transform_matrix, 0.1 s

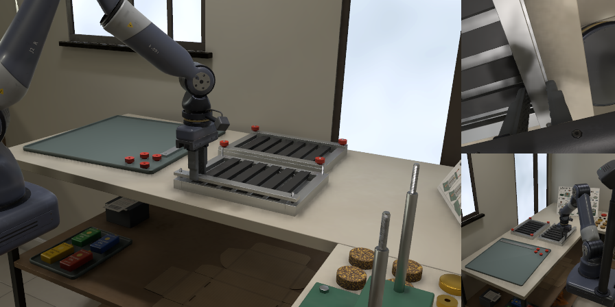R 393 -306 47, -1 -1 -100, -100 -1 1, 24. Base. Camera -505 -889 445, 83 46 -31, 49 -87 1
matrix: 0.007 -1.000 -0.009 0.393 -1.000 -0.006 -0.010 -0.306 0.010 0.009 -1.000 0.047; gripper: 0.024
base: 0.000 0.000 0.000

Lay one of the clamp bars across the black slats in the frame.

matrix: 0.006 -1.000 -0.008 0.394 -1.000 -0.006 -0.013 -0.306 0.013 0.008 -1.000 0.042; gripper: 0.000
